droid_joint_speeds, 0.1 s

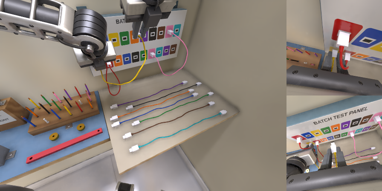R joints 124 11 -97 90 95 -65 52, 486 81 289, 53 32 -79, 52 -86 0, 15. L joints 127 42 -123 122 -111 86 -69, 474 242 172, 55 39 -73, 57 -82 -1, 15. Torso joints 372. Base. Head 9 46. Camera 117 11 397, 69 11 -71, 15 -99 0

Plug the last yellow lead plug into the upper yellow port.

[0.04, 0.05, 0.01, 0.09, -0.01, 0.00, 0.05, 1.00, 0.06, -0.07, 0.09, 0.28, 0.09, 0.19, 0.26, 1.00, 0.000, 0.005, 0.003, 0.00, 0.00, 0.00]
